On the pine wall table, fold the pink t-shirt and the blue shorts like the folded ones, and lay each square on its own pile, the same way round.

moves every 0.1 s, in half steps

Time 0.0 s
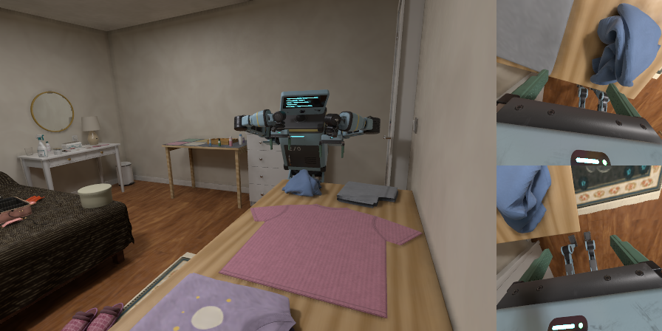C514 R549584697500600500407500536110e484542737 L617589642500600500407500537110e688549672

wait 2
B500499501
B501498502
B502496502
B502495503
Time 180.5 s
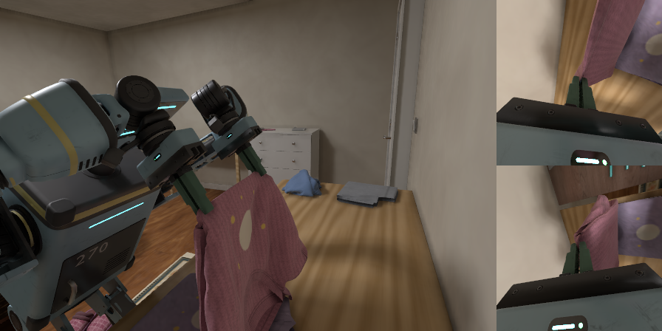C514 R480544352552582475426558535004e402527312 L505544402552582475426558535003e487528486

R525468488496500491500 L525466488496500491500
R522472490497500493500 L522472490497500493500
R512484493498500494500 L512484493
hold
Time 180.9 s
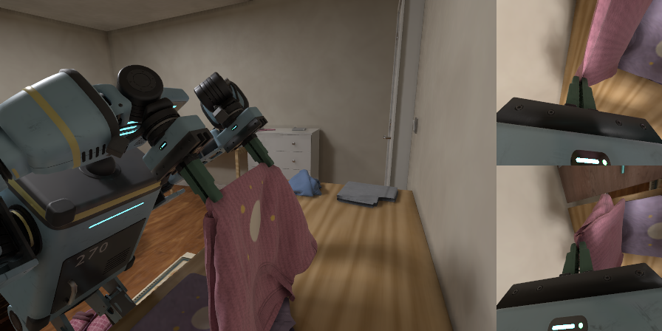C514 R484540350556579474429561534004e403526314 L509540400555579474428561534003e486527485

R500500500 L501500502499500498500
hold
hold
hold
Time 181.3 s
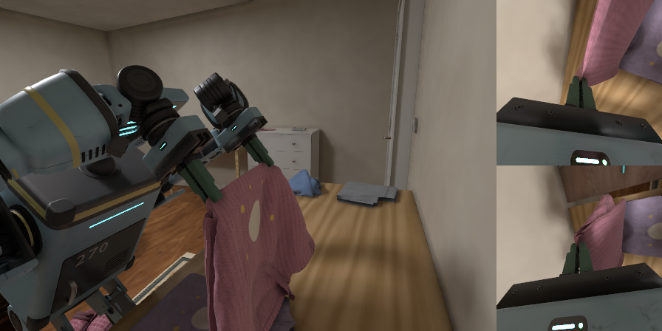C514 R484540350556579474429562534004e402526314 L509540400556579474429562534003e486527485

hold
B499502500
B497505500
B495508500
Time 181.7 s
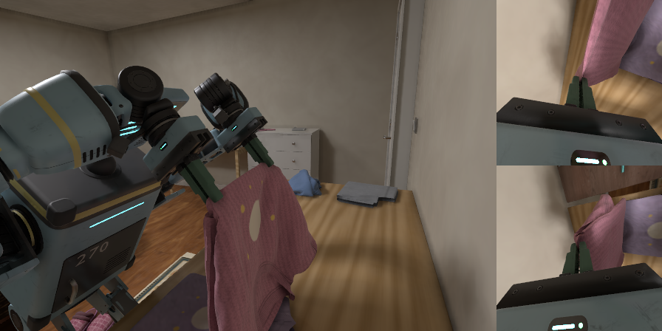C514 R484540351556579474429561534004e402526315 L509540401556579474429561534003e486527486

B494511500
B492513500
B490516500
B488519500
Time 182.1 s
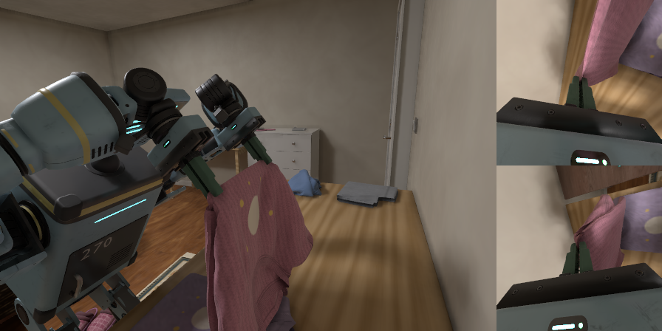C514 R483540358556579474429561534004e402526321 L508540408556579474429561534003e486527492

B487522500
B485525501
B484527501
B483529500
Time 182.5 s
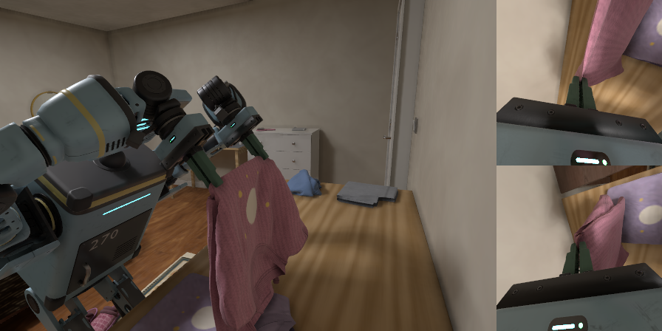C514 R482540372556579474429561534004e401526333 L507540421556579474429562533003e485527505

B481531500
B480533500
B479534501
B479536501
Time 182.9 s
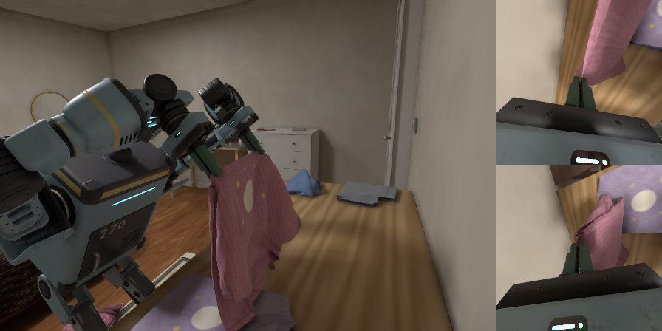C514 R480540389556579474429562534004e399526350 L506540438556579474429562533003e483527521

B478537500
B477538500
B476539500
B476540501
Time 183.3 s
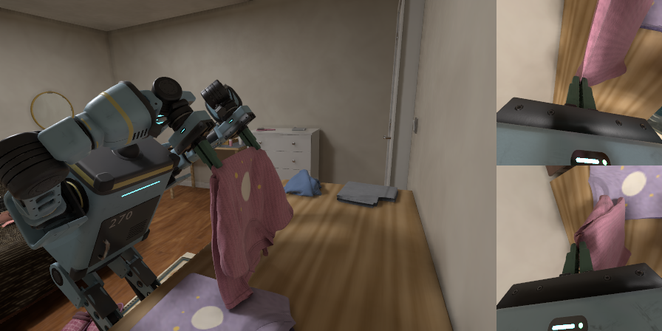C514 R479540408556579474429562534004e398526369 L504540458556579474429562533003e481527540

B476540501
B476540501
B477539500
B477539500
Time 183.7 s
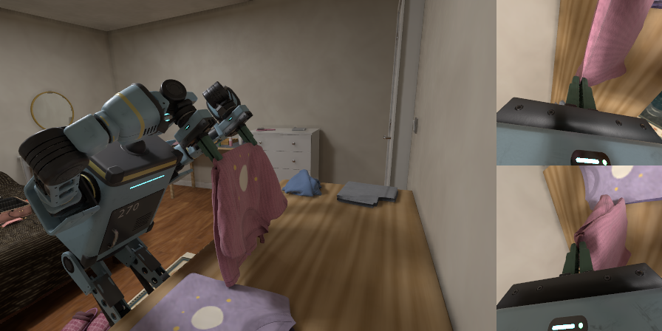C514 R477540428556579474429562533004e396526389 L502540478556579474429562533003e479527561

B477538500
B477538500
B478537501
B479535501
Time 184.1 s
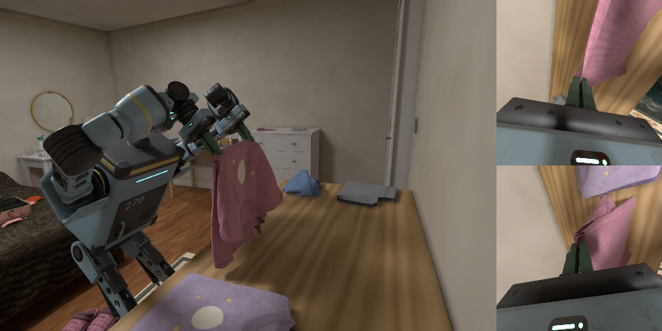C514 R475540447556579474429562533004e394526408 L500540497556579474428562533003e477527580

B480533500
B481532500
B482530500
B483528501
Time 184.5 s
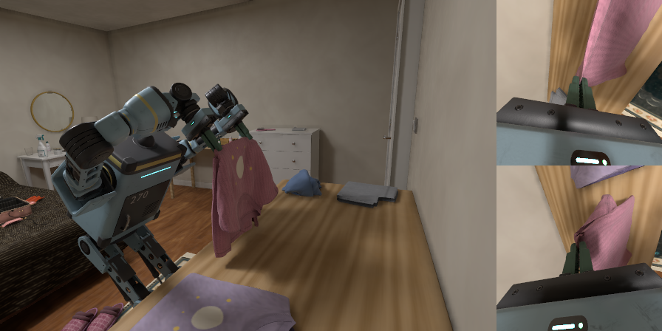C514 R474540463556579474429562533004e393526424 L498540513556579474428562533003e475527596

B484526501
B486523500
B488520500
B489518500
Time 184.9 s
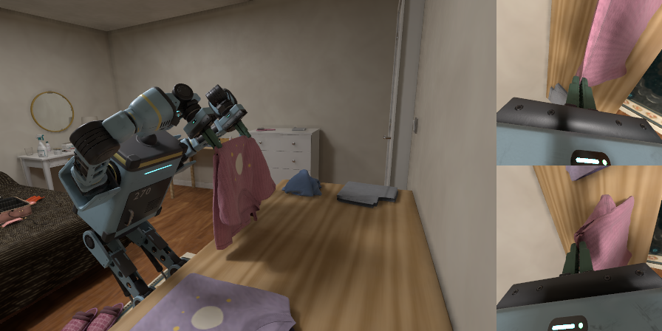C514 R473540474556579474428562533004e391526436 L497540524556579474428562533003e474527608

L501500497 B491515500
B493512500
B494509500
B496506500
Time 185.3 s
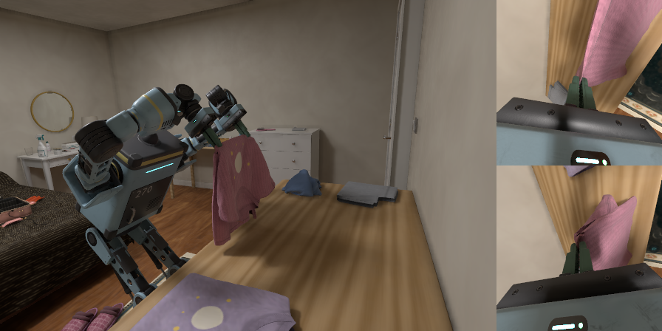C514 R472540480556579474428562533004e391526443 L497540530556579474428562533003e473527614

B498503500
hold
hold
hold
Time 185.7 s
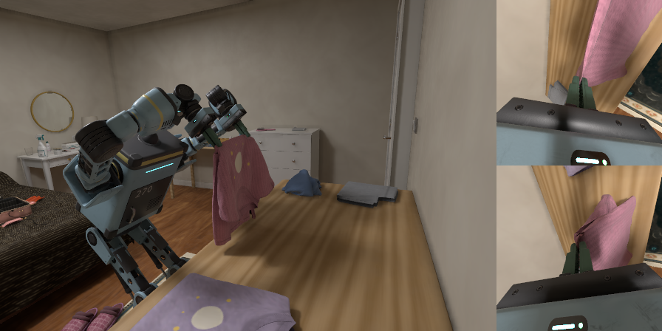C514 R472540480556579474428561533004e391526444 L497540530556579474428562533003e473527615

hold
hold
hold
hold
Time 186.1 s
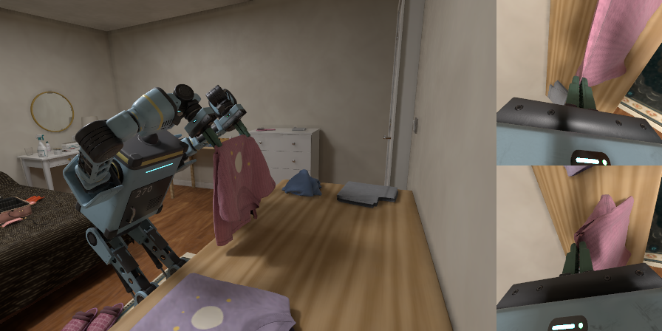C514 R472540480556579474428562533004e391526444 L497540530556579474428562533003e473527615

hold
hold
hold
hold
